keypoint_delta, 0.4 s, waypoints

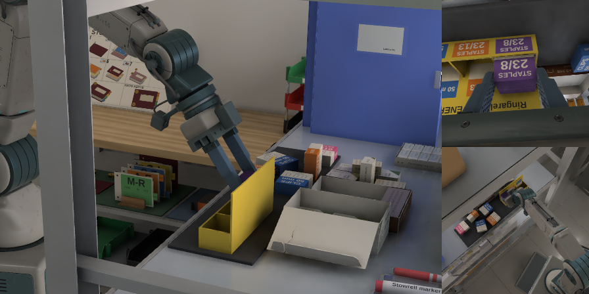R 41 427 1101, 52 82 -23, 40 0 92, 51. Base. Camera 498, 1 33 95, 100 -2 0

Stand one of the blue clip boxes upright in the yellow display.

R500499499493501488505500516
